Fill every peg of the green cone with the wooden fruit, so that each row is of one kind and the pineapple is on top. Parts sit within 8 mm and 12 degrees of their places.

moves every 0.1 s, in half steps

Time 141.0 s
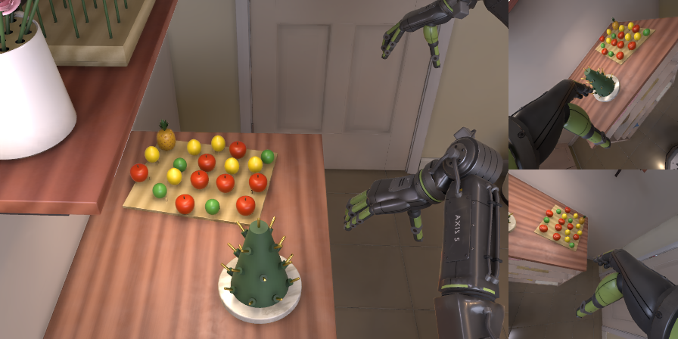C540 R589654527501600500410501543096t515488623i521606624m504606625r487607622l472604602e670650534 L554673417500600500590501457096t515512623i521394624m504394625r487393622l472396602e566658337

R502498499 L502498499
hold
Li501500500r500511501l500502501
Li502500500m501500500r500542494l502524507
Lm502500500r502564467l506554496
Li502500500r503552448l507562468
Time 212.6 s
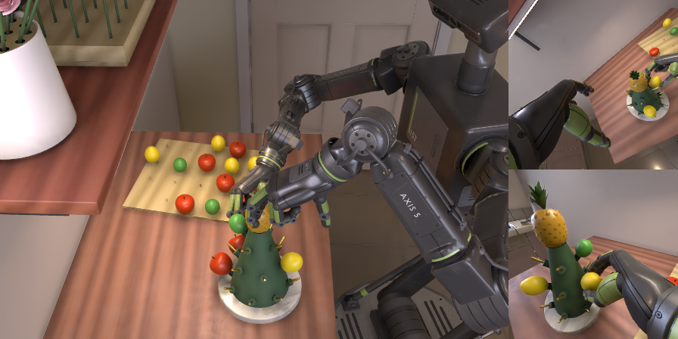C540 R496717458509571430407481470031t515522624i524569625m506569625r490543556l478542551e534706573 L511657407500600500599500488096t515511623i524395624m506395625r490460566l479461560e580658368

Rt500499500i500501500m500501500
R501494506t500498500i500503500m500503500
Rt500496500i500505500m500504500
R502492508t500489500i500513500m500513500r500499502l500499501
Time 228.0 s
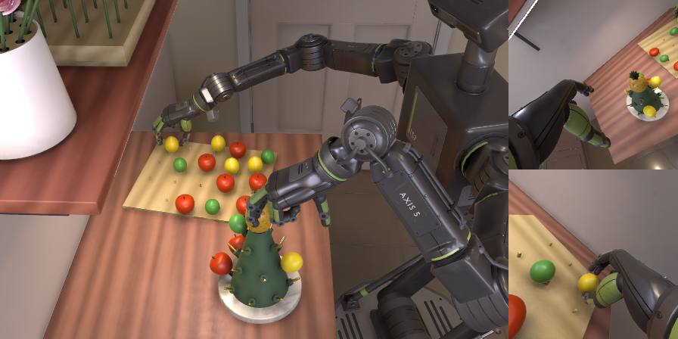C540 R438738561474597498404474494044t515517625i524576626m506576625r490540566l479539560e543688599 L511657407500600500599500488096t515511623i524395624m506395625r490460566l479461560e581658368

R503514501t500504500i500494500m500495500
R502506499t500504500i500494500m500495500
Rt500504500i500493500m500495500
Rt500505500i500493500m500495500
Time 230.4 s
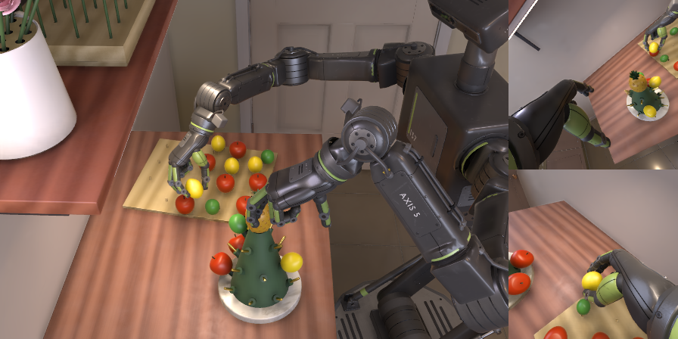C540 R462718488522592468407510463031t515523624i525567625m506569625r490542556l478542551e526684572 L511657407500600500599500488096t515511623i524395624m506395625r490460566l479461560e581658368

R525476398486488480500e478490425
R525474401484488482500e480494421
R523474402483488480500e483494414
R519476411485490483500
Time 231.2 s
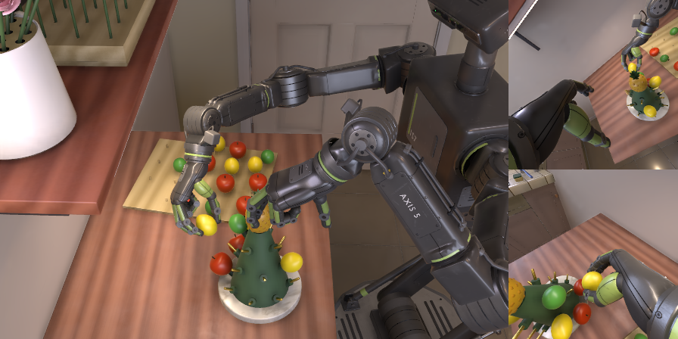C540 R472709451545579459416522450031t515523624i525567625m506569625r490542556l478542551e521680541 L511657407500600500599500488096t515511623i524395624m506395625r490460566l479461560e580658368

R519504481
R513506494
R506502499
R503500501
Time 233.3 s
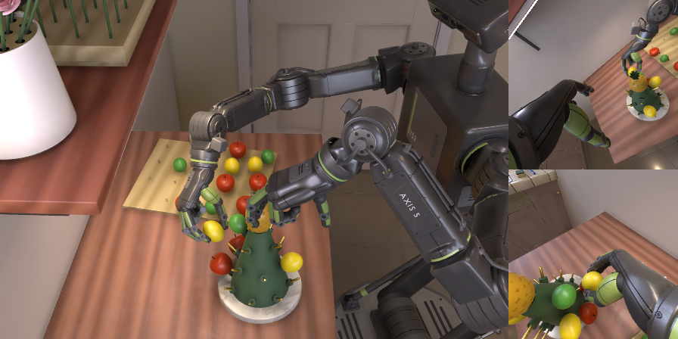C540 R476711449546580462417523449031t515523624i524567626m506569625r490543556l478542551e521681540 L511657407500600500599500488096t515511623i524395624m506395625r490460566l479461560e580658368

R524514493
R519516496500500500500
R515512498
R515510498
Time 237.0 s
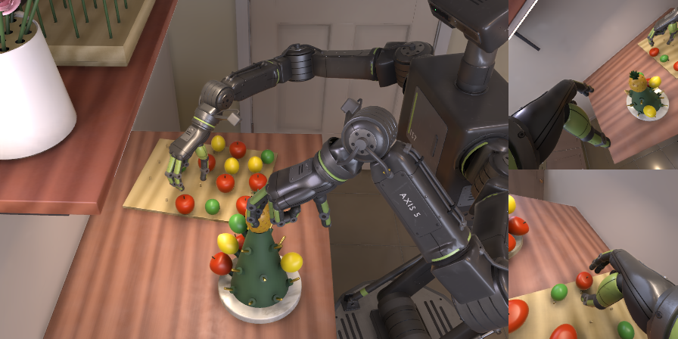C540 R457724507501597476420486441053t515513624i524581626m506581625r490541566l479539560e532688584 L511657407500600500599500488096t515511623i524395624m506395625r490460566l479461560e581658368

R474516597507482524500
R474512593507480524500
R475512587506482522500
R476510577506484517500
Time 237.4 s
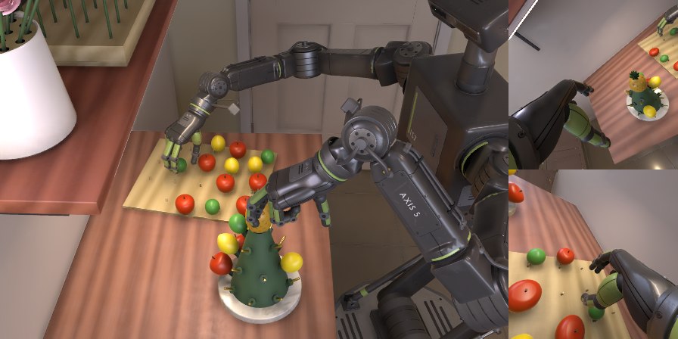C540 R451728527487597480432476431053t515513624i524581626m506581625r490541566l479539560e538691592 L511657407500600500599500488096t515511623i524395624m506395625r490460566l479461560e581658368

R478508569504490511500e504500507
R482506555
R488506538
R494512520
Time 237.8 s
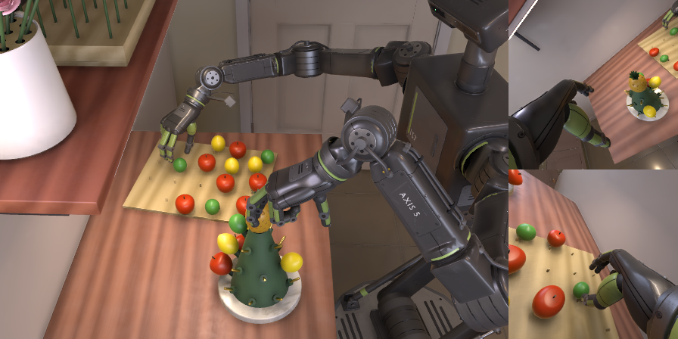C540 R446730539483597480436474427053t515513624i524581626m506581625r490541566l479539560e539691593 L511657407500600500599500488096t515511623i524395624m506395625r490460566l479461560e581658368

R498508508
R502504503
hold
R503498501
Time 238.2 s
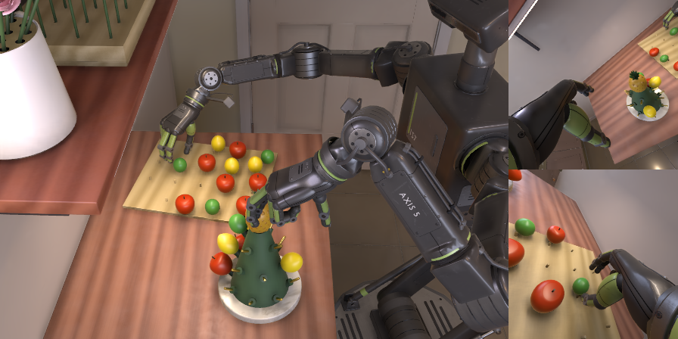C540 R445731540483597480436474427053t515513624i524581626m506581625r490541566l479539560e539692593 L511657407500600500599500488096t515511623i524395624m506395625r490460566l479461560e581658368

hold
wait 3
R502498496
hold
hold
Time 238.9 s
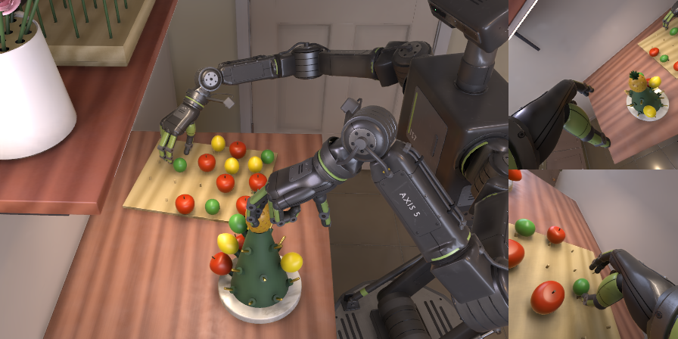C540 R445732539483597481436474427053t515513624i524581626m506581625r490541566l479539560e538692592 L511657407500600500599500488096t515511623i524395624m506395625r490460566l479461560e581658368

hold
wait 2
R503510498t500505500i500495500m500495500
R504524495
R504530495t500505500i500495500m500495500
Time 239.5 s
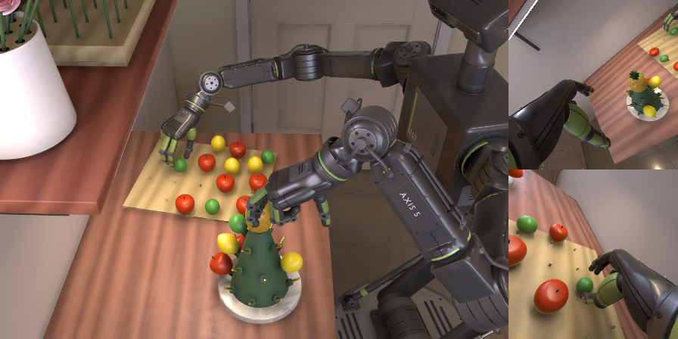C540 R446735539483597481436474427045t515517625i524576626m506576625r490541566l479539560e539693592 L511657407500600500599500488096t515511623i524395624m506395625r490460566l479461560e581658368

R503526498t500504500i500494500m500495500
R504520500t500504500i500494500m500495500
R503514501t500504500i500494500m500495500
Rt500504500i500493500m500495500
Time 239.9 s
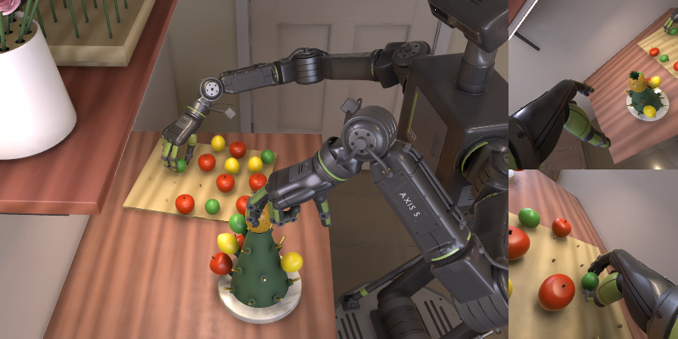C540 R446740539483597480436474427034t515521625i524570626m506571625r490541566l479539560e539696591 L511657407500600500599500488096t515511623i524395624m506395625r490460566l479461560e581658368

R502500499t500505500i500493500m500495500
Rt500500499i500498499m500495500
Rt500502500i500497499m500499500
Rt501510498i499494498m500498499l500500499
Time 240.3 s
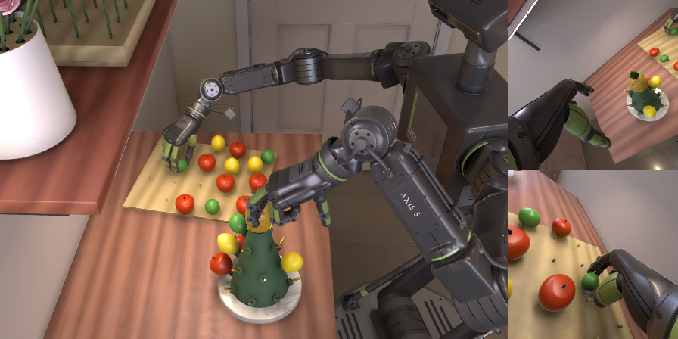C540 R446740539483597480436474427032t515520625i524567626m506567626r490541566l479539560e539696591 L511657407500600500599500488096t515511623i524395624m506395625r490460566l479461560e581658368

R503494501t501517497i499491498m500495498r500500497l500500497
R503480501l501500497
R503462498i499491498
R514448489t502514497r500500497l501501497
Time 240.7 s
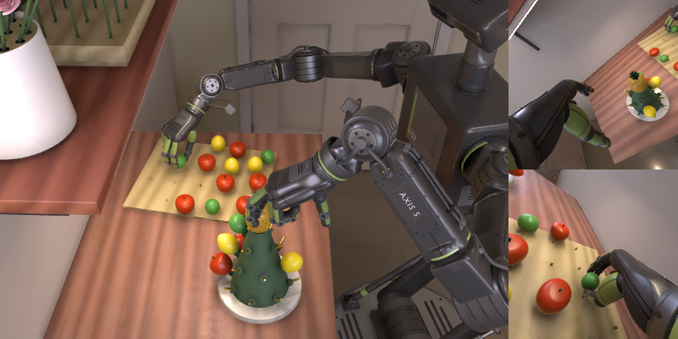C540 R446735538483597480436474427030t514522624i524567626m507567625r490540563l480539557e539694592 L511657407500600500599500488096t515511623i524395624m506395625r490460566l479461560e581658368

R530444477500498500500
R546446460503496501500r500500497
R559448446505494501500r499500497l500500498e512474523
R569452435509490504500t502515497i498490498m499494498l500500498e507470519
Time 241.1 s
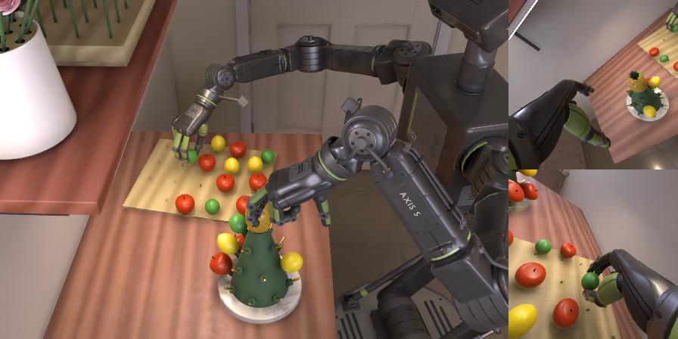C540 R457724529483597483439476424030t515522624i524567626m507567625r490540559l479540554e541689597 L511657407500600500599500488096t515511623i524395624m506395625r490460566l479461560e581658368

R571456432511486503500t502517496i498489497r500501497l500500498
R572460426512484504500t502519495i498488497m500493497r500501498l500501498
R571462424514482503500t503520495m500493497
R570462423515482505500r499501499l500501499
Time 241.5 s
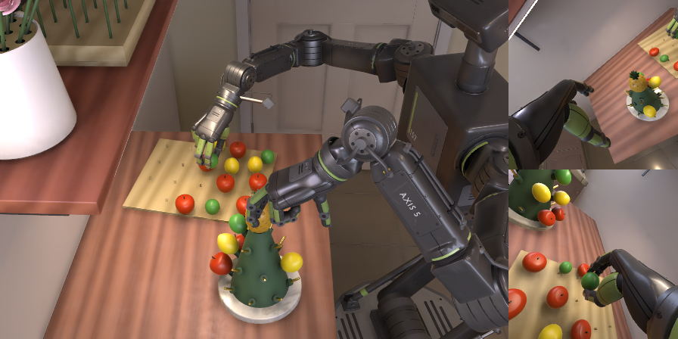C540 R472715514481598491450482416029t515523624i524567626m506566625r490541557l479541551e540685598 L511657407500600500599500488096t515511623i524395624m506395625r490460566l479461560e581658368

R568464424515484505500l500501499
R567466422514484503500t502517496i498489497m500494498r500501499
R566468423512484504500t502518496i498488497r500502499e466478460
R565468421513484506500t502517496i498489497
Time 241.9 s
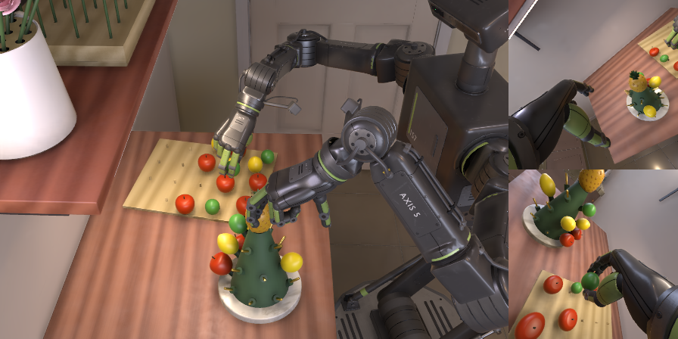C540 R486709497477597499460489409029t515522624i524567626m506566625r490543556l478542551e534681591 L511657407500600500599500488096t515511623i524395624m506395625r490460566l479461560e580658368

R565468419513484506500t501514497i499491497m500496498
R563470415512484504500
R562472416512484504500
R557472417511484507500
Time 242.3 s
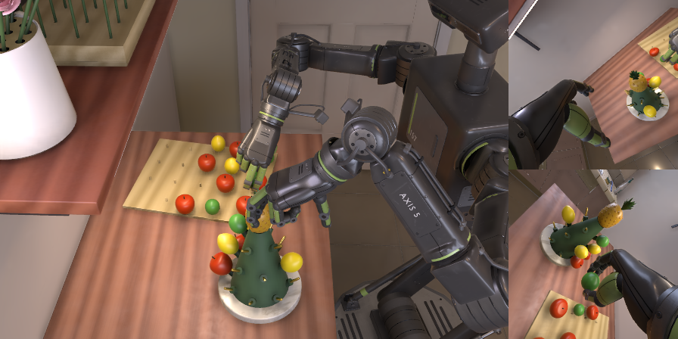C540 R499702479472596505472497404029t515522624i524567625m506567624r490543556l478542551e526676576 L511657407500600500599500488096t515511623i524395624m506395625r490460566l479461560e580658368

R557474412511484507500e469464409
R554476411512484509500
R551476411512484509500
R548478408512484509500
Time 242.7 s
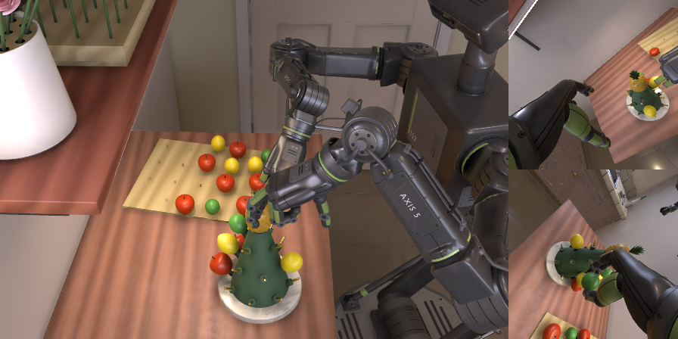C540 R510698460465593511484505402029t515522624i524567625m506567624r490543556l478542551e521668555 L511657407500600500599500488096t515511623i524395624m506395625r490460566l479461560e580658368

R542480407512484512500
R538482407513484513500
R533484408514484515500t502516497i498490498m500495499e517460392
R526488415514482515500t502518496i498489497m500494498e526444403
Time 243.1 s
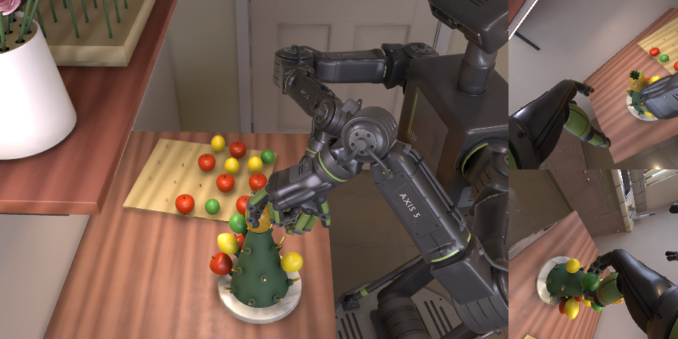C540 R517694439455588516495515401029t515523624i524567626m506567625r490543556l478542551e522660532 L511657407500600500599500488096t515511623i524395624m506395625r490460566l479461560e580658368

R516492422514482515500t503520495i498488497m500493498e533438415
R506494433514484515500i498487497e535448426
R499498447511488514500e530474438
R491504470506492510500t502519495
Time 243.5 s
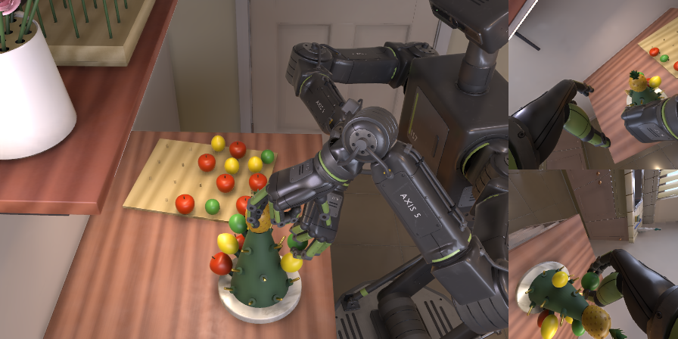C540 R518694425444581519503525403029t515523624i524567626m506567625r490543556l478542551e529650516 L511657407500600500599500488096t515511623i524395624m506395625r490460566l479461560e580657368

R489508493
R492506502t502516496i498489497m500494498
R498502504t502513497i498490497m500496499
R501500502500498500500
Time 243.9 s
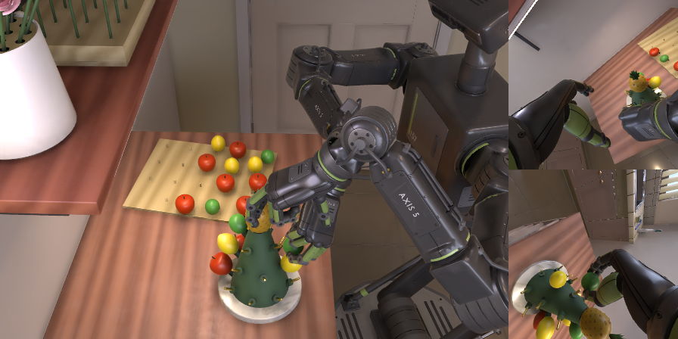C540 R516695425443580519504525403029t515522624i524567626m506567625r490543556l478542551e529651514 L511657407500600500599500488096t515511623i524395624m506395625r490460566l479461560e580658368

hold
Rt501514497
hold
hold
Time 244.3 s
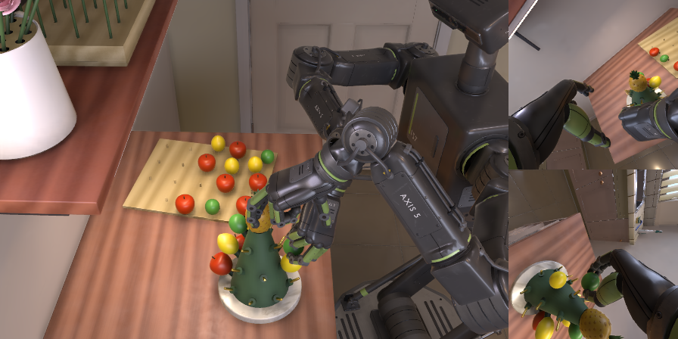C540 R516696425443580518504525403030t515522624i524567626m506567625r490543556l478542551e529651514 L511657407500600500599500488096t515511623i524395624m506395625r490460566l479461560e580658368

hold
R501496506
hold
hold
R502498503
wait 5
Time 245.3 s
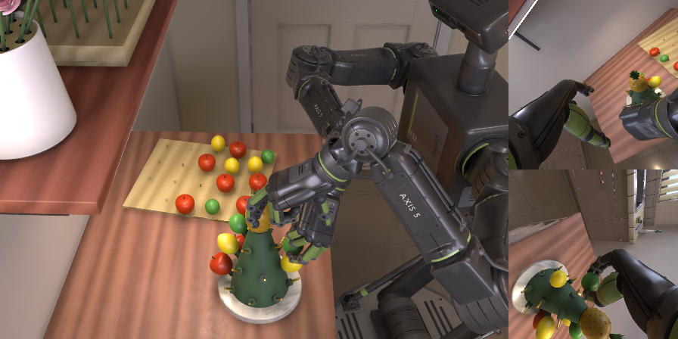C540 R516695425443580518504525403030t515522624i524567626m506567625r490543556l478542551e529651515 L511657407500600500599500488096t515511623i524395624m506395625r490460566l479461560e580658368

R498502513501502502500
R495506519
R492508519
R494510513
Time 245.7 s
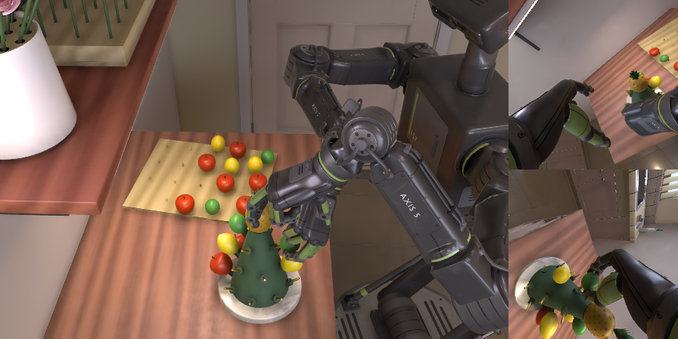C540 R515697428443580519503526403030t515522624i524567626m506567625r490543556l478542551e528652517 L511657407500600500599500488096t515511623i524395624m506395625r490460566l479461560e580658368

R493510511
R492510510
R492510510
R490512511
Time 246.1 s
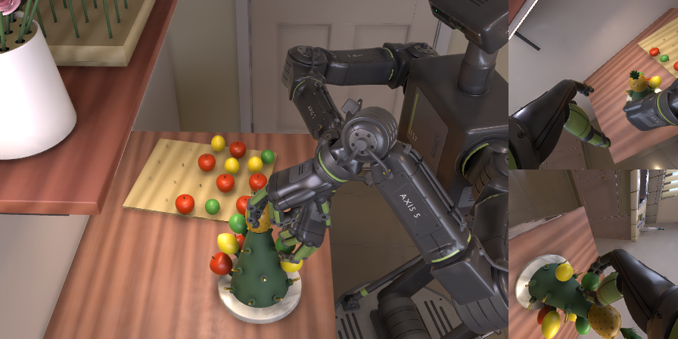C540 R512700430443580519503526403030t515522624i524567626m506567625r490543556l478542551e527653519 L511657407500600500599500488096t515511623i524395624m506395625r490460566l479461560e580658368

R491512512
R493510511
R495506508
hold
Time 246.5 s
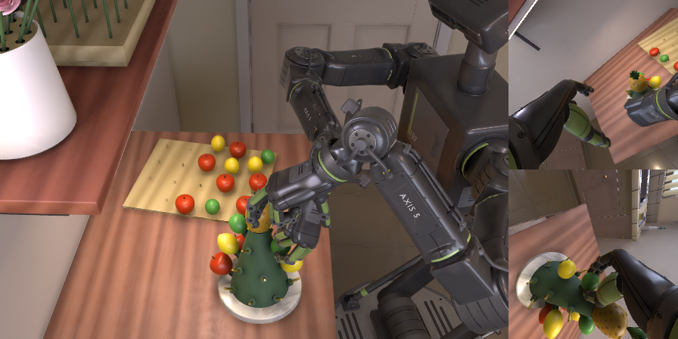C540 R511702431443580519503526403030t515522624i524567626m506567625r490543556l478542551e526655520 L511657407500600500599500488096t515511623i524395624m506395625r490460566l479461560e580658368

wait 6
R504496502t501513497i499492498
Rt501506499i500496499m500498499
R505494501t500499500i500501500m500501500
Rt500497500i500503500m500503500
R504494500t500495500i499504500m500504500
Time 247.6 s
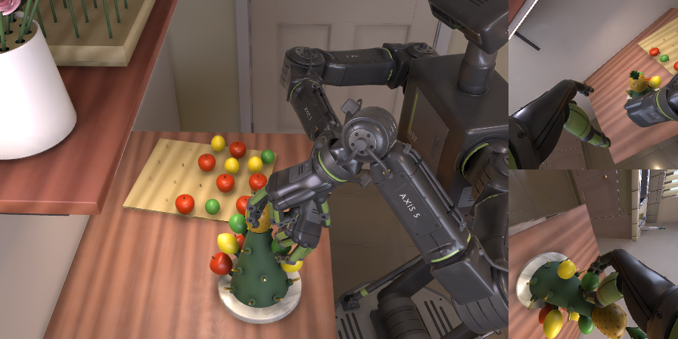C540 R511702431443580519503526403033t514521624i524569626m506569625r490543556l478542551e526655520 L511657407500600500599500488096t515511623i524395624m506395625r490460566l479461560e580658368

R506492499t500489500i500514499m500513500r500499502l500499501
R513482494t500493500i500512499r500498506l500498505
R522472489i500508500m500508500r500498504l500499504
R530462496501502497500i500501500r500497504l501499506
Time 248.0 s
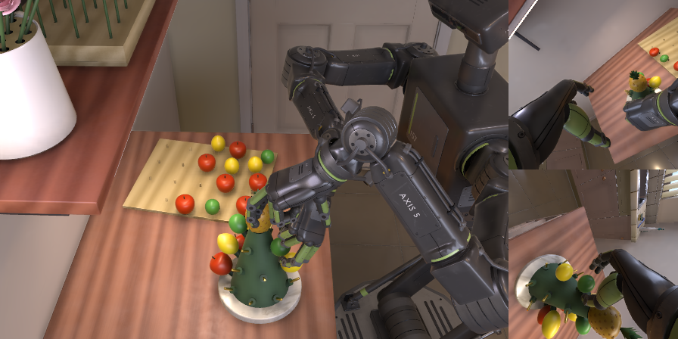C540 R513699429443580519503526403053t514513624i524581625m506581625r490541560l478540554e527653518 L511657407500600500599500488096t515511623i524395624m506395625r490460566l479461560e580658368

R537458511501506495500r500498504
R529468544499512487500l501499504e500462528
R514482578498518480500l500500502e490460562
R499496599497520479500r500500502e481484584
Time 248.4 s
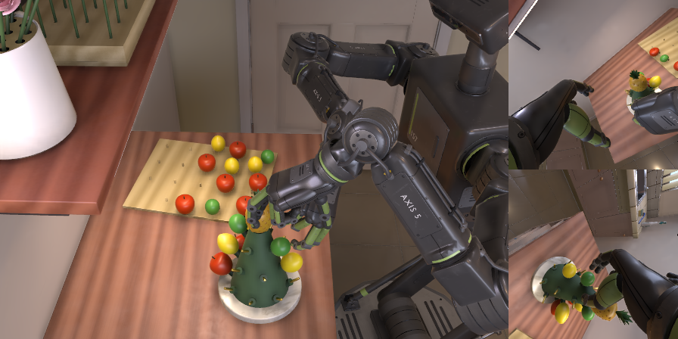C540 R519693437452584524498526403053t514512624i524581625m506581625r490539564l479539559e527646524 L511657407500600500599500488096t515511623i524395624m506395625r490460566l479461560e580657368

R488506605495518480500l500500501e478508595
R480514603493514481500r500501501e481520600
R475516602494510483500r500501501e483540604
R468518601494508483500e488552605
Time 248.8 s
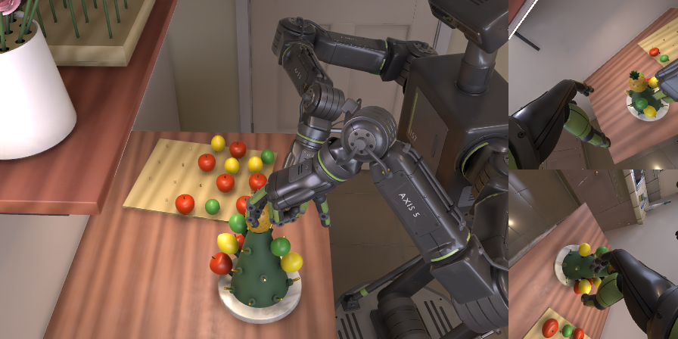C540 R515695459466591524491522403053t514512624i524581625m506581625r490540566l478539560e523650547 L511657407500600500599500488096t515511623i524395624m506395625r490460566l479461560e580658368

R461522598492506484500e499550603
R453524593490502483500e509546600
R447526590490498483500
R440530583490496483500
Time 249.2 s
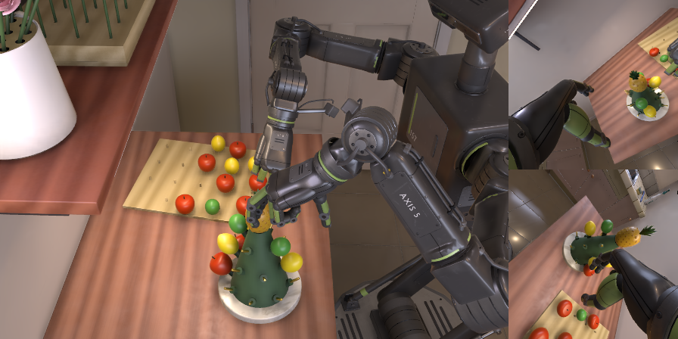C540 R505701479479596518492516402053t514512624i524581625m506581625r490540566l478539560e524661569 L511657407500600500599500488096t515511623i524395624m506395625r490460566l479461560e580658368

R432534576487494482500
R426536568484490482500
R423540558484486482500
R418544547487486482500
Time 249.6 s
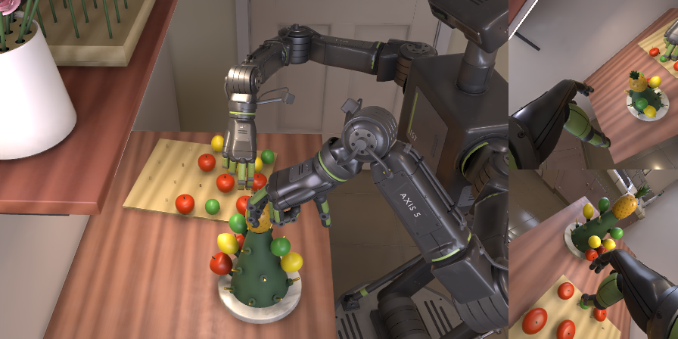C540 R490709493493600506501506400053t514512624i524581625m506581625r490540566l478539560e527672579 L511657407500600500599500488096t515511623i524395624m506395625r490460566l479461560e580658368

R417548533490488487500
R426552521493492492500
R441554510
R457550502e489514462
